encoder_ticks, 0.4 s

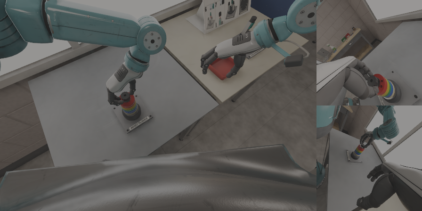R joints 83 73 -79 121 101 -56 -25, 405 -229 1004, 0 0 -100, 36 93 0, 62, tips 15 8 124, 22 85 125, 4 85 125. L joints 100 7 -108 94 108 -106 -155, 372 85 953, 0 0 -100, 50 -87 0, 32, tips 16 -23 124, 21 -70 125, 4 -69 125. Torso joints 323. Base. Camera 125 -6 1358, 44 -4 -90, -9 -100 0
2995,2877,1144,3429,3194,1411,1759,62,15,8,124,22,85,125,4,85,125,3183,2128,822,3113,3277,840,286,32,16,-23,124,21,-70,125,4,-69,125,323,0,0,2048

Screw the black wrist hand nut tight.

2994,2877,1143,3429,3193,1412,1759,63,15,8,124,22,85,125,4,86,125,3166,2163,837,3055,3365,879,446,33,16,-23,124,21,-71,125,4,-70,125,324,0,0,2048
